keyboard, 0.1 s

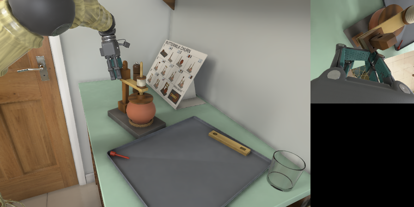R -167 311 882, 20 97 -16, -10 -14 -98, 29. Base. Camera 521, 1 46 89, 100 -3 0

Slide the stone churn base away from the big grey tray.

> d19 f5 s8 e3 x5
